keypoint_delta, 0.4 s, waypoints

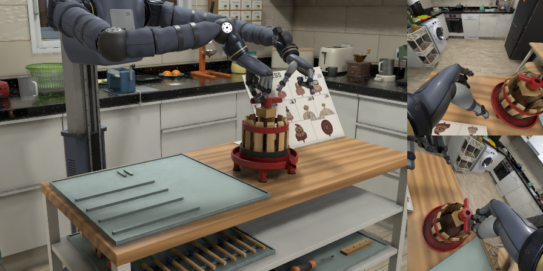R 163 261 1341, 0 100 0, 97 -1 -25, 0, tips 17 45 122, 25 53 126, 5 46 123, -10 42 58, -22 41 52. L 307 261 1502, -29 82 -49, -86 0 51, 70, tips 15 12 123, 15 -103 125, 6 -44 74, -10 -40 66, -21 -39 59. Base. Camera 499, 0 27 96, 100 0 0

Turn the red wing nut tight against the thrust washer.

R526502557499501501499501501t500513495i497490496m500497498r500500501l501499501 L501501502497499502504499497t500500500i500497499m500500500r500500499l499500499
